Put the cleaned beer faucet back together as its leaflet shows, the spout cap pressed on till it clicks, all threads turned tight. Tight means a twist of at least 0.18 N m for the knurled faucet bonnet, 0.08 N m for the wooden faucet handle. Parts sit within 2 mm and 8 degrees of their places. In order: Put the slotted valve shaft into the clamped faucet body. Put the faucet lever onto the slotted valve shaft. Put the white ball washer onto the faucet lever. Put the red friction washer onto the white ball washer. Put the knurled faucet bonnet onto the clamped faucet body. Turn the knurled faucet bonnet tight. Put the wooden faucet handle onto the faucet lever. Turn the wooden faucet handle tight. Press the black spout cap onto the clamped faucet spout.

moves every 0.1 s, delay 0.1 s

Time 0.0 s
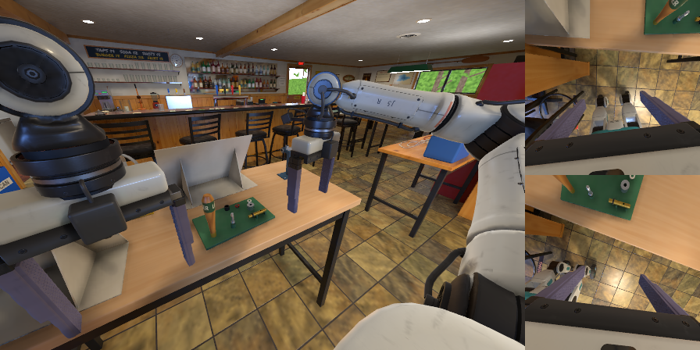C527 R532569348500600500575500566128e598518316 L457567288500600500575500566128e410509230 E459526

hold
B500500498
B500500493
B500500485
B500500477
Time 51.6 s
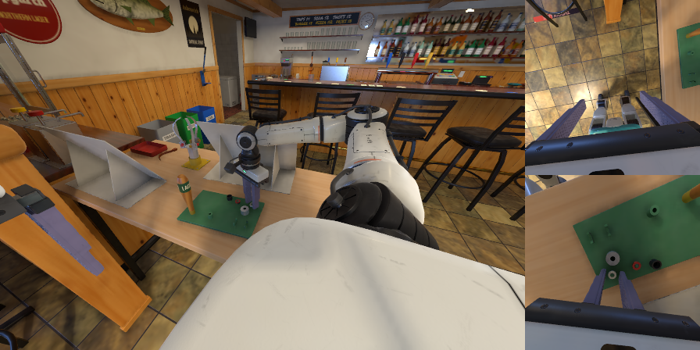C535 R490619371500600501432499573031e561537351 L435564265500600500541500591128e416506193 E434534

hold
R500500500500500500495
hold
R500500500500500500495
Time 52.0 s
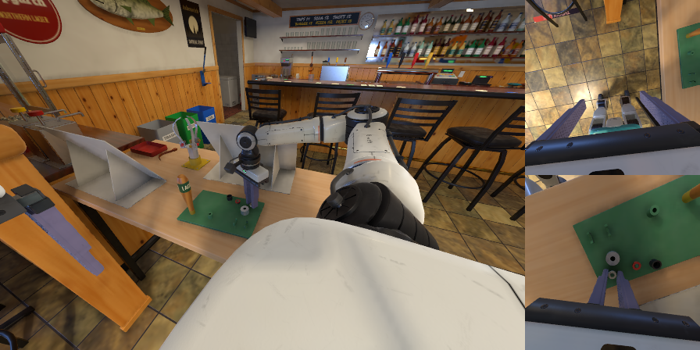C535 R490619371500600501432499573021e561537351 L435564265500600500541500591128e416506193 E434534

hold
R500500500500500500495
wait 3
R500491500
R501480500
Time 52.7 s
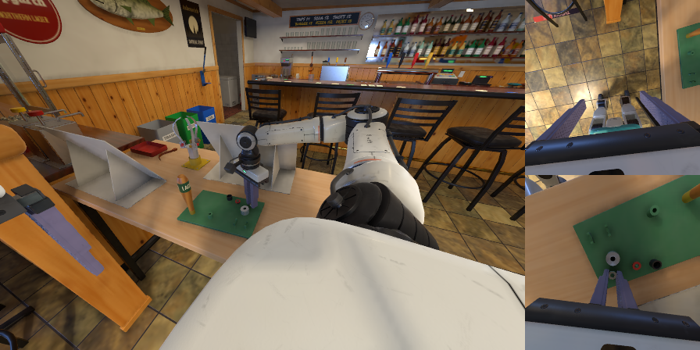C535 R490618371500600501432499573017e562537351 L435564265500600500541500591128e416506193 E434534

R505468500499502500500
R512460501499505500500
R525461504500509500500
R538467506500513499500
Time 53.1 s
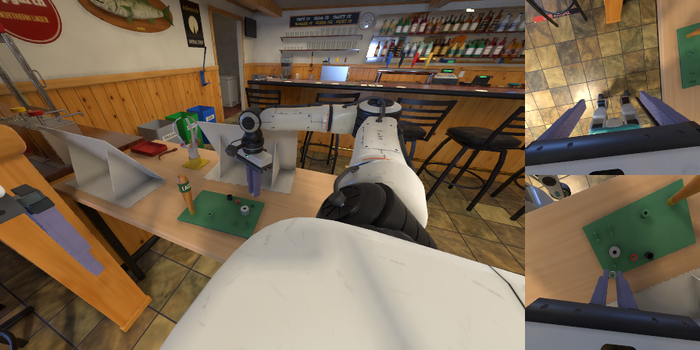C535 R496602372500600501438499578017e568529347 L435564265500600500541500591128e416506193 E434534

R546474507500516499500
R549479508500518500500
R550480508500518500500e526479470
R550480508500518500500
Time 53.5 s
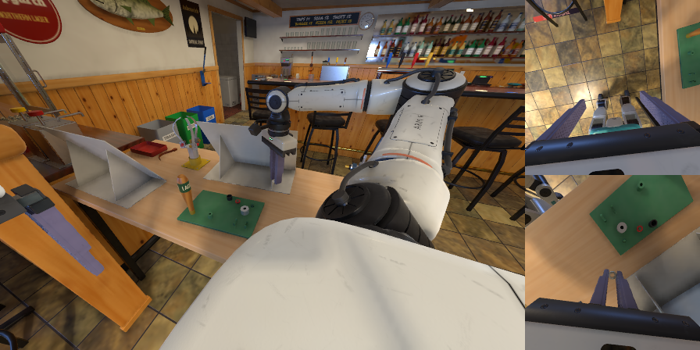C535 R518591376500600501460499592017e580517334 L435564265500600500541500591128e416506193 E434534

R550480508500518499500
R550480509500518499500
R550480508500518499500
R550480508500518500500
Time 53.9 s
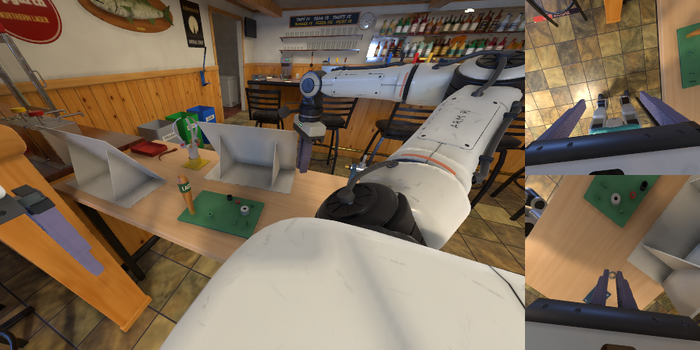C535 R540582380500600501488499599017e588511321 L435564265500600500541500591128e416506193 E434534

R550480508500518499500
R549480508500518499500
R549481509500518499500
R549481509500518499500
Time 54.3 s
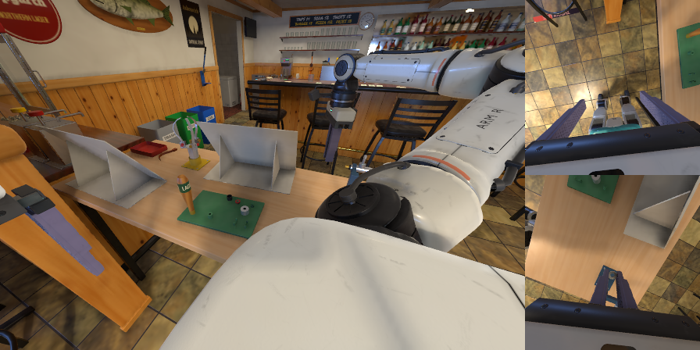C535 R563573383500600501516499599017e592509314 L435564265500600500541500591128e416506193 E434534

R549486508500516499500
R547492507500512499500
R540498507500508500500
R533504506501505499500
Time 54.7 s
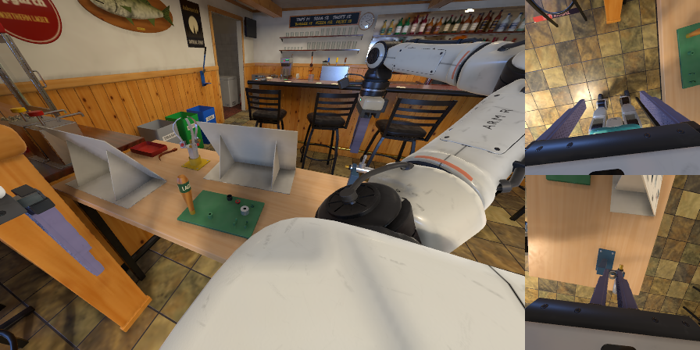C535 R583569387500600500535500594017e593509312 L435564265500600500541500591128e416506193 E434534

R527507505
R522507504500501499500
R512505502
hold
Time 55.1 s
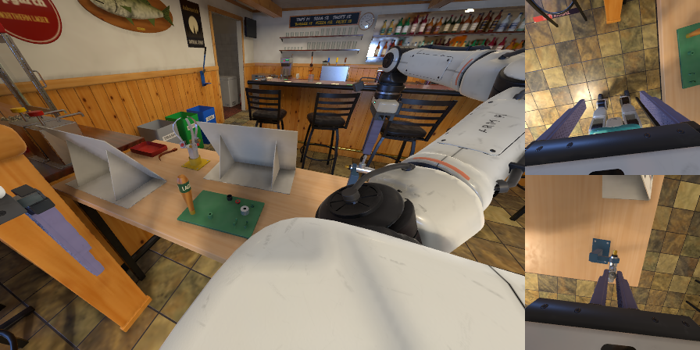C535 R592572388500600500537499593017e593512313 L435564265500600500541500591128e416506193 E434534

R500500500
hold
hold
R501502500
R502504500
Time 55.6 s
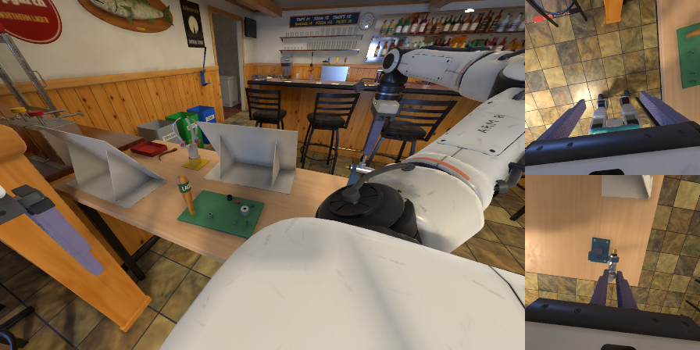C535 R592572388501600501537499593017e593512313 L435564265500600500541500591128e416506193 E434534

R501505500
R500505501
R500505501
R500506500
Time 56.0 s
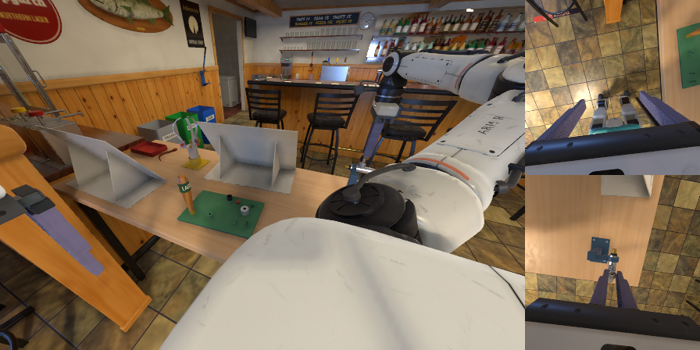C535 R593574388501600501537499593017e594513313 L435564265500600500541500591128e416506193 E434534

R500506499
R500500500
hold
hold
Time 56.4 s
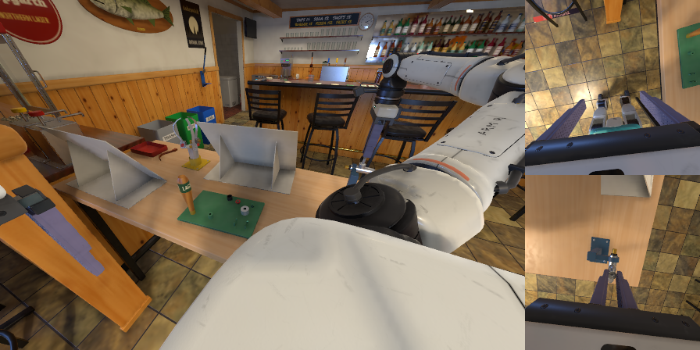C535 R593574388501600501537499593017e594513313 L435564265500600500541500591128e416506193 E434534

hold
hold
hold
R501497500500500501500
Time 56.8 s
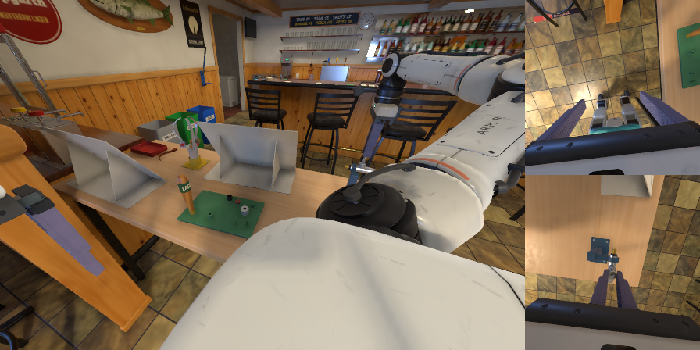C535 R593575388501600501537499593017e594513313 L435564265500600500541500591128e416506193 E434534

R501493499
hold
R500498500
hold
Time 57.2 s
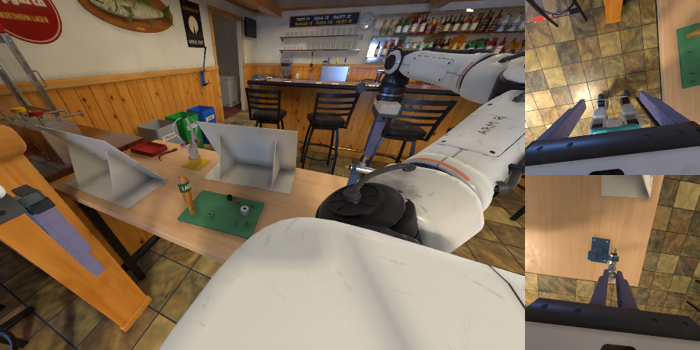C535 R593573388500600501537499593017e594512313 L435564265500600500541500591128e416506193 E434534

hold
hold
R499502500
R499505501
R500506501
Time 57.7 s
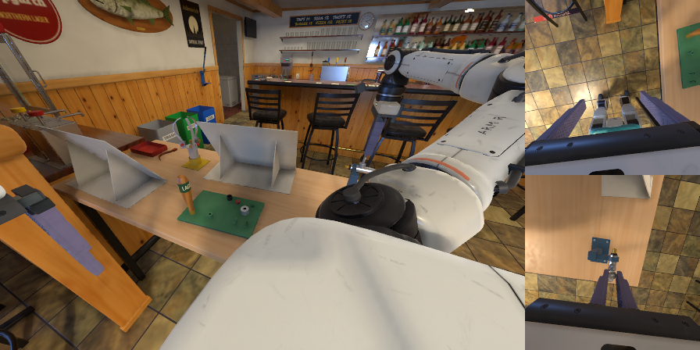C535 R593574388500600501537499593017e594513313 L435564265500600500541500591128e416506193 E434534

R500505500
R500505500
R500506500
R500500500
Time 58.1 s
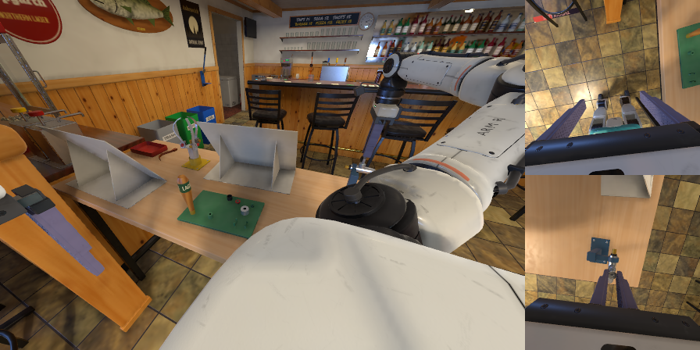C535 R593575389500600501537499593018e594514313 L435564265500600500541500591128e416506193 E434534

hold
hold
hold
R500500500
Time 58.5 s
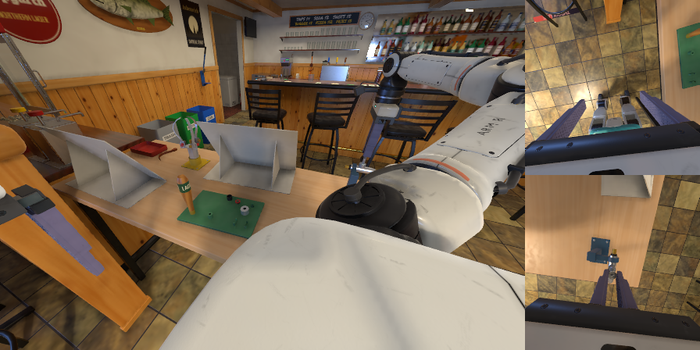C535 R593575388500600501537499593017e594513313 L435564265500600500541500591128e416506193 E434534

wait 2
R500497500
R500493500
R500494500
hold
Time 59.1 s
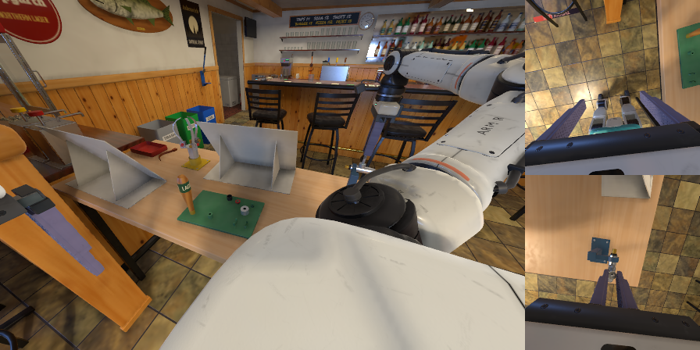C535 R593573388500600501537499593017e594513313 L435564265500600500541500591128e416506193 E434534

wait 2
R501502500
R501504499
R501505499
R501505500
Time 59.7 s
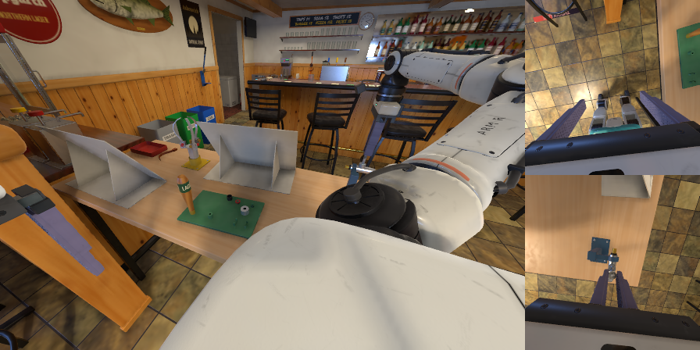C535 R593574388500600501537500593017e594513313 L435564265500600500541500591128e416506193 E434534

R500505500
R500505500
R500500500
hold
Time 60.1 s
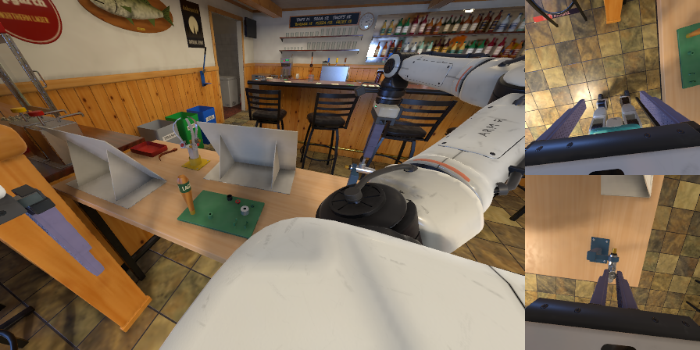C535 R594575388500600501537499593018e594514313 L435564265500600500541500591128e416506193 E434534

hold
R500500500
hold
hold
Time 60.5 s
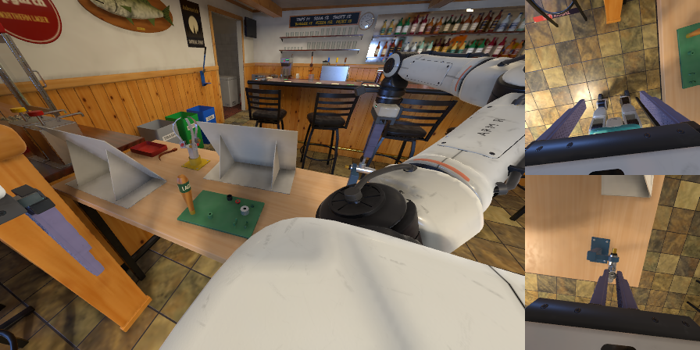C535 R593575388500600501537499593017e594514313 L435564265500600500541500591128e416506193 E434534

hold
R499496500
R498493500500501499500
R499494500
hold
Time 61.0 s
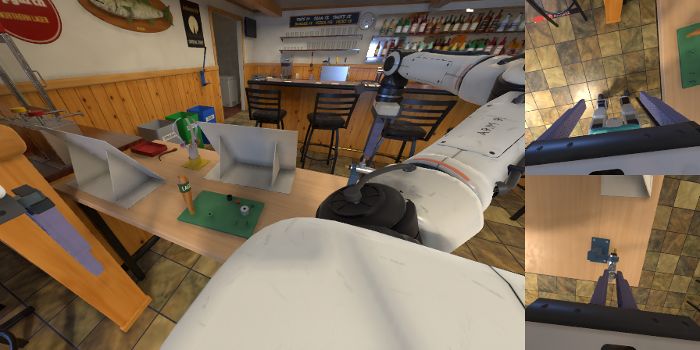C535 R593573388501600501538499593017e594513313 L435564265500600500541500591128e416506193 E434534

hold
hold
R500502500
R499504500499499500500
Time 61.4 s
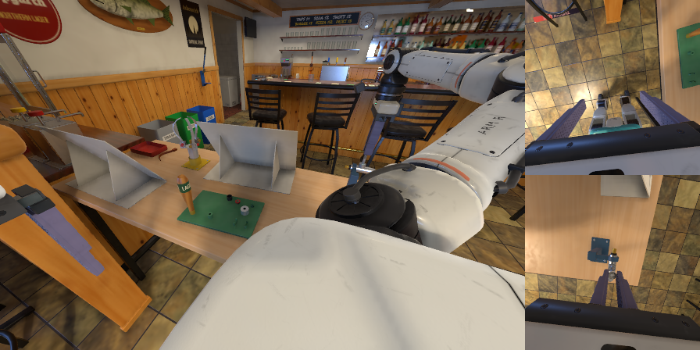C535 R593573388501600501538499593017e594513313 L435564265500600500541500591128e416506193 E434534

R499505500
R499505500
R499505500
R500505500
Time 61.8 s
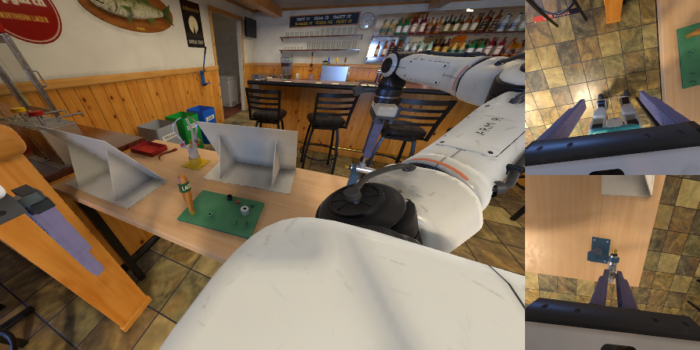C535 R593575388501600500537500593017e594513314 L435564265500600500541500591128e416506193 E434534

R500505500
R500505500
R500505500
R500505500
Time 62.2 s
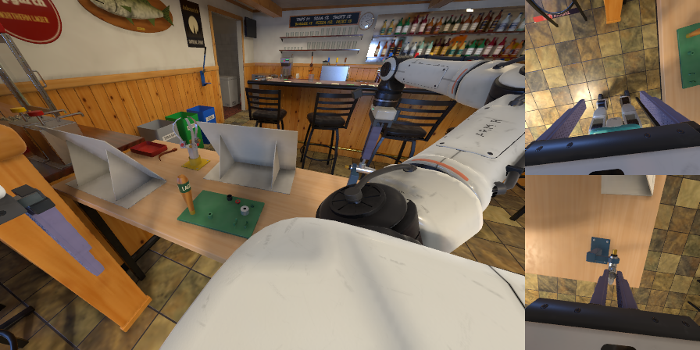C535 R593577388501600500537500593017e594514314 L435564265500600500541500591128e416506193 E434534

R500505500
R500505500
R500505500
R500505500
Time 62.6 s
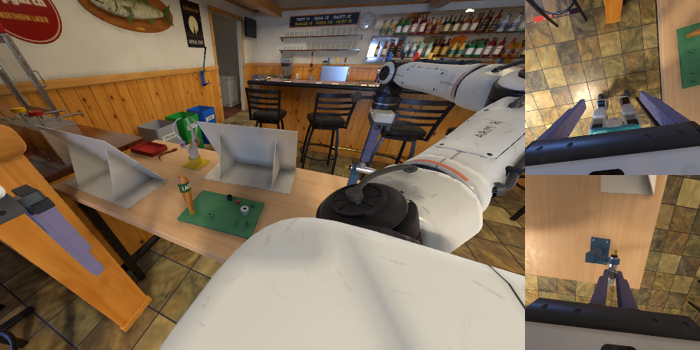C535 R593580388501600500537500593017e595515313 L435564265500600500541500591128e416506193 E434534

R500505500
R500505500
R500505500
R500505500
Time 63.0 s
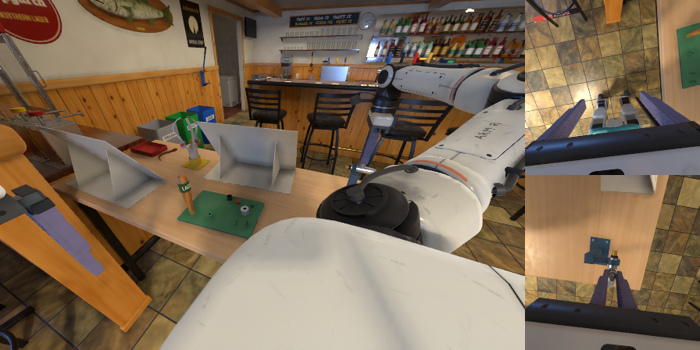C535 R593582388501600500537500593017e595516313 L435564265500600500541500591128e416506193 E434534

R500504500
hold
hold
R500500500500500500518
hold
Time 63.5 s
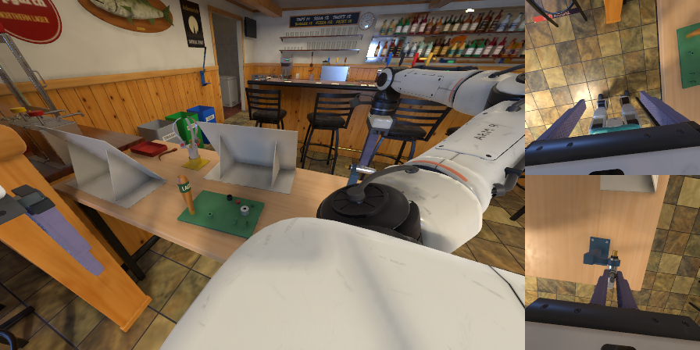C535 R593583388501600500537500593017e595516313 L435564265500600500541500591128e416506193 E434534

hold
hold
R500498500
R500489500
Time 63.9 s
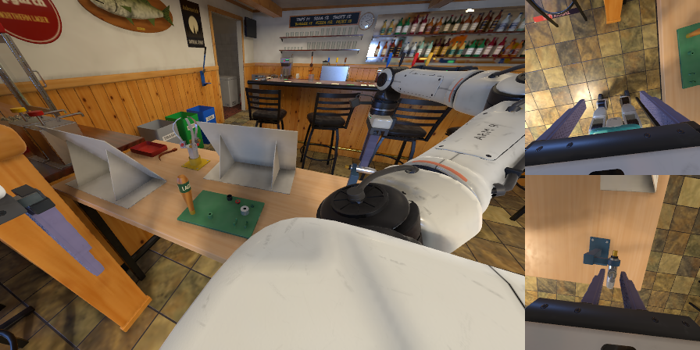C535 R593583388501600500537500593035e595516313 L435564265500600500541500591128e416506193 E434534

R499479500
R496474500
R490475499
R477486497
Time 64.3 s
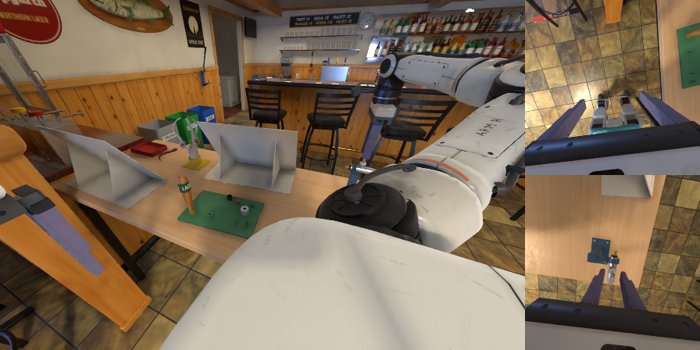C535 R590572388501600500537500593035e594513314 L435564265500600500541500591128e416506193 E434534

R464498496500499501500
R456506496e497494500
R452510495500499500500
R450511495
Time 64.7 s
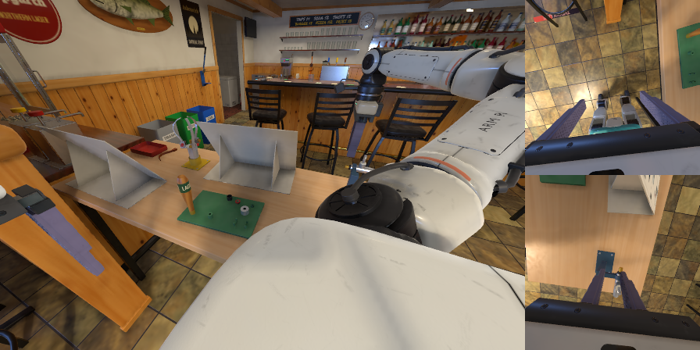C535 R572574386501600500536500593035e592510314 L435564265500600500541500591128e416506193 E434534

R450510495500499501500
R450510495
R450511495500499501500
R450511495500498500500
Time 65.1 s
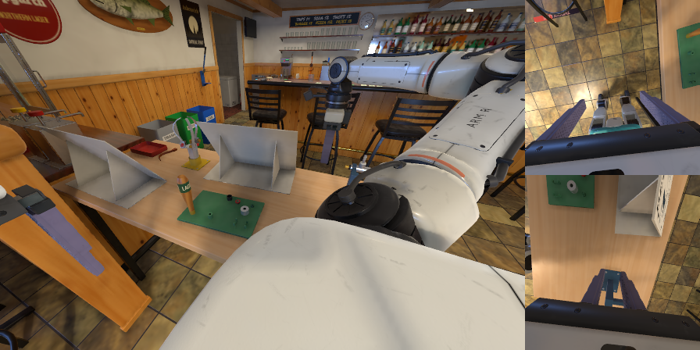C535 R549578384501600500535500594035e588510320 L435564265500600500541500591128e416506193 E434534

R450510495
R450510495499499501500
R450510495
R450511495500499501500
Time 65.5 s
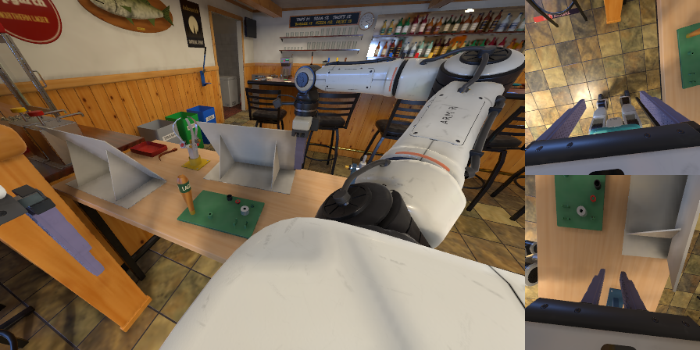C535 R527583381501600499533500594035e581512330 L435564265500600500541500591128e416506193 E434534

R450511495
R450510494500498501500
R450511495
R450512496500499500500
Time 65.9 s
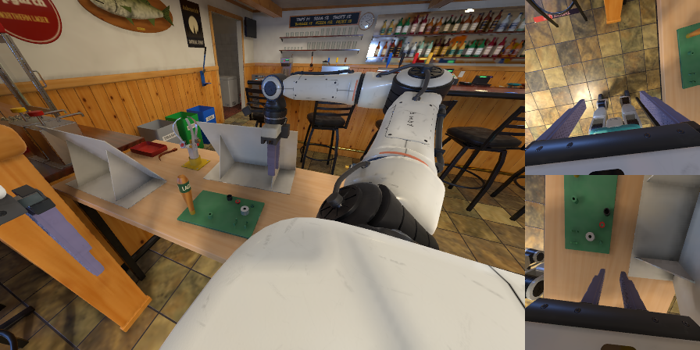C535 R504588379500600499531500595035e570521343 L435564265500600500541500591128e416506193 E434534

R451514495500499500500
R457519496
R465524497501499501500
R473525497
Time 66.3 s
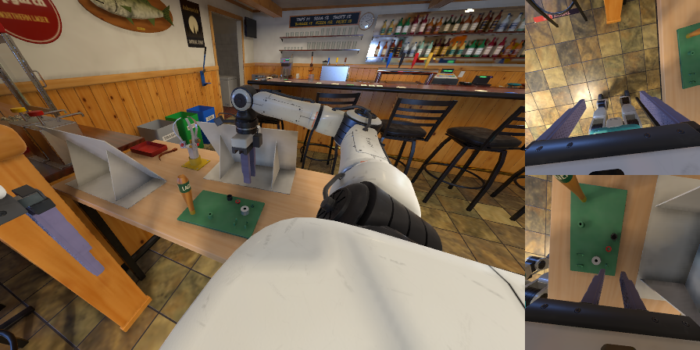C535 R485596377501600500530500595035e554546354 L435564265500600500541500591128e416506193 E434534

R479525497
R484527498
R487528499
R490526499
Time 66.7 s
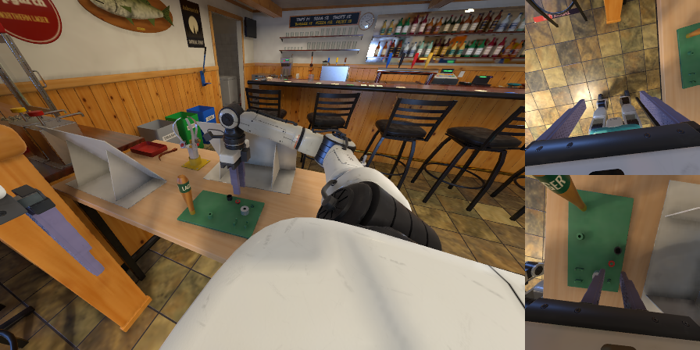C535 R478608376500600500530500596035e548557354 L435564265500600500541500591128e416506193 E434534

R493521499
R496512499
hold
hold
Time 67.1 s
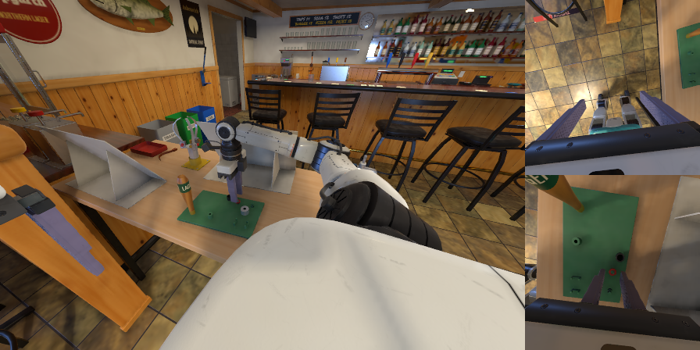C535 R476614376500600500530500596035e546559354 L435564265500600500541500591128e416506193 E434534

hold
R501508500
R501515501
R501514501
R500510500
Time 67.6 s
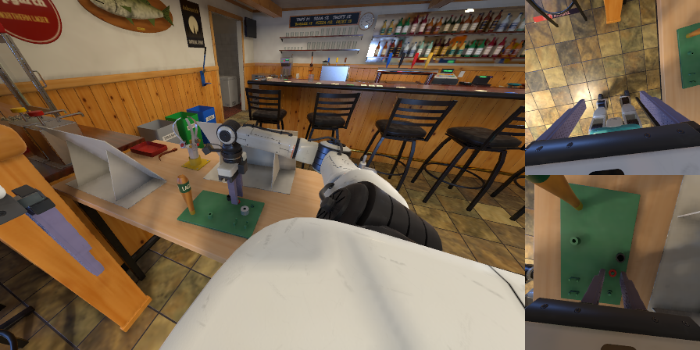C535 R476618376500600500529500596035e547560354 L435564265500600500541500591128e416506193 E434534

hold
R500501500
hold
hold
R500500500500500500495
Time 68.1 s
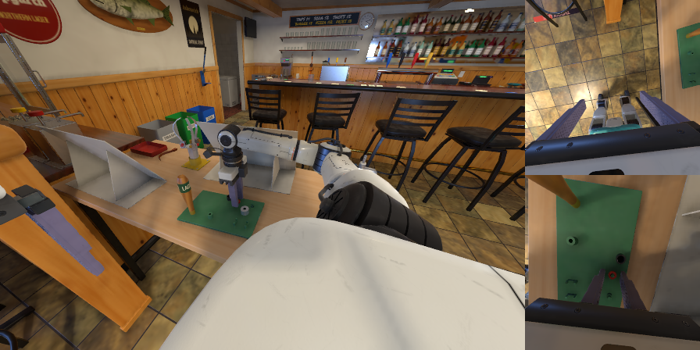C535 R476620376500600500529500596035e547560354 L435564265500600500541500591128e416506193 E434534

hold
hold
R500500500500500500495
hold
R500500500500500500495
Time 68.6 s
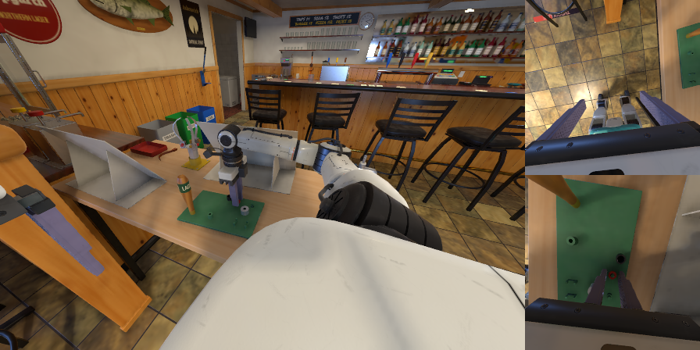C535 R476620376500600500529500596027e547560354 L435564265500600500541500591128e416506193 E434534

hold
R500500500500500500495
hold
R500500500500500500495
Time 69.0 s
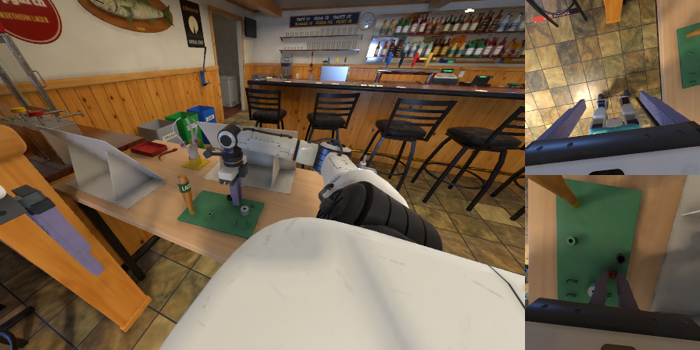C535 R476620376500600500529500596019e547560354 L435564265500600500541500591128e416506193 E434534

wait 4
R500492500
R500482500
R503470501
R510463501499500500500
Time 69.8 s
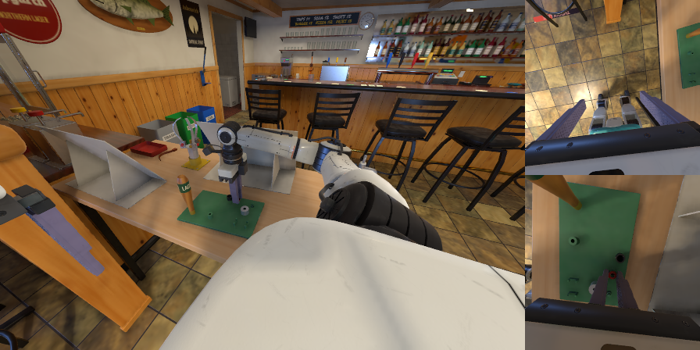C535 R476614376500600500530500596019e547558354 L435564265500600500541500591128e416506193 E434534

R521465502
R531470504
R533477503
R531484502500501500500e529430483
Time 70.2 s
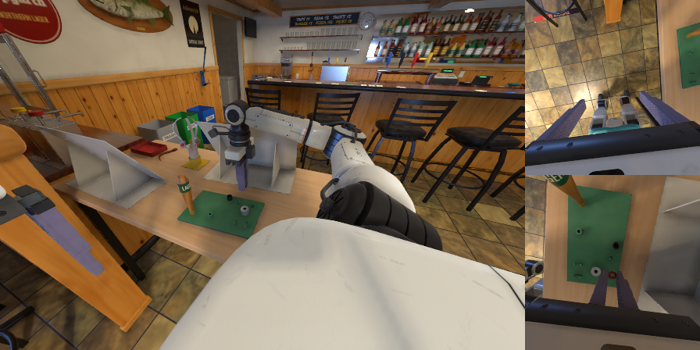C535 R487600377500600500529500596019e559536352 L435564265500600500541500591128e416506193 E434534

R532488503
R538487505499502500500
R545485505
R548483505500501500500
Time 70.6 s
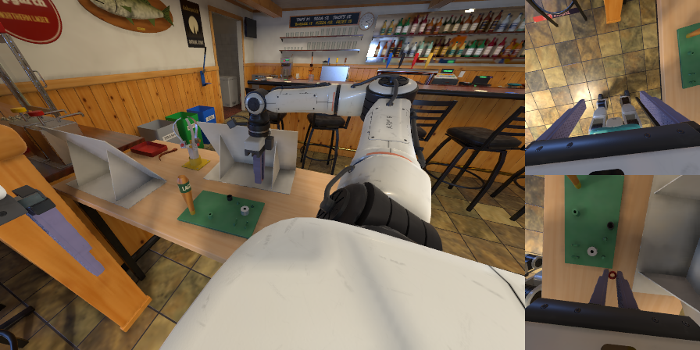C535 R503594379500600499531501595019e570516342 L435564265500600500541500591128e416506193 E434534

R548483505
R548483505500501499500
R548484506
R548484506500501499500
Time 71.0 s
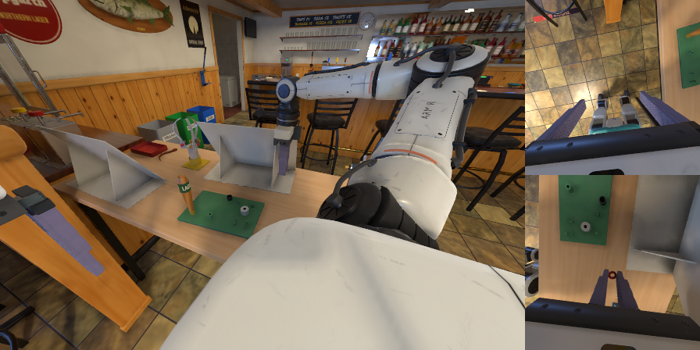C535 R524586381499600500533500595019e580509329 L435564265500600500541500591128e416506193 E434534

R548483505500502500500
R548483505
R548484505500501499500
R548484505
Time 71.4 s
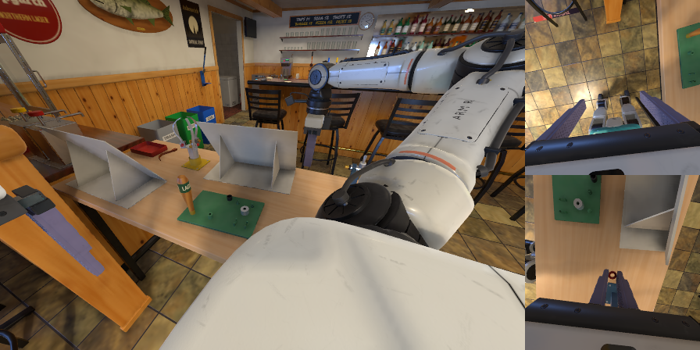C535 R546579384499600500534501594019e587507319 L435564265500600500541500591128e416506193 E434534

R547484505500501499500
R547484505
R548484506500501499500
R546489505e502499495
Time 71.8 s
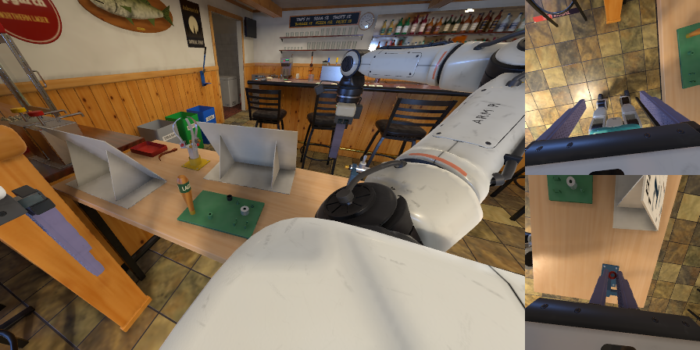C535 R567572386499600500536500593019e590507314 L435564265500600500541500591128e416506193 E434534

R542495505500501499500
R537500504
R532505504
R527507503
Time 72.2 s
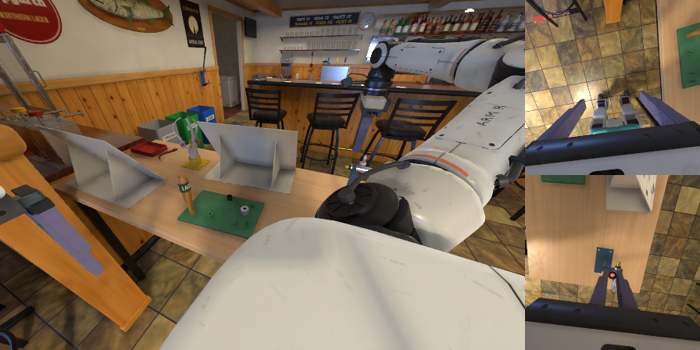C535 R585570388500600499537501593019e592509314 L435564265500600500541500591128e416506193 E434534

R522508502
R513505502
R504502501
hold
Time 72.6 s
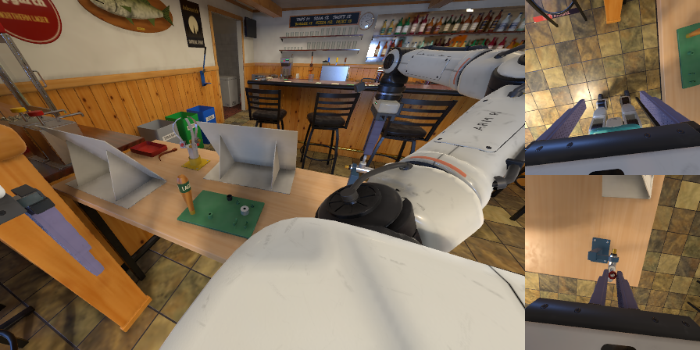C535 R593572389500600500537500593019e592511314 L435564265500600500541500591128e416506193 E434534

hold
hold
R500502500
R499504499500501500500
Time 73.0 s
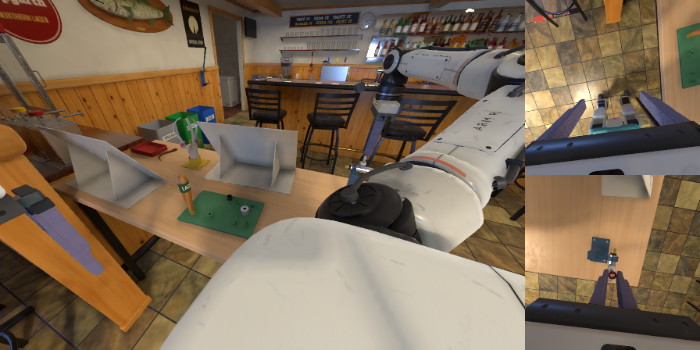C535 R593573389500600500537500593019e593511314 L435564265500600500541500591128e416506193 E434534

R499505499
R500505499
R500505500
R500505500
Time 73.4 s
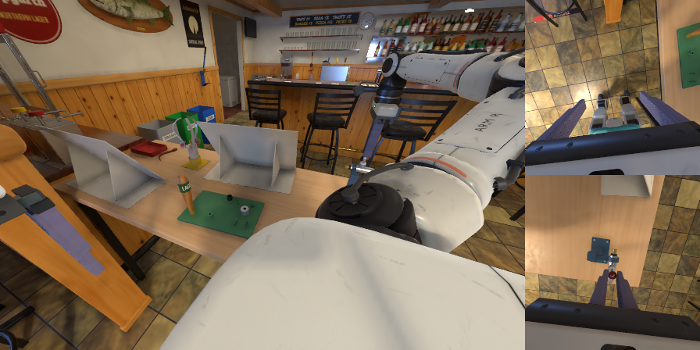C535 R593575388500600500538500593019e593512314 L435564265500600500541500591128e416506193 E434534

R500506500
R500500500
hold
hold
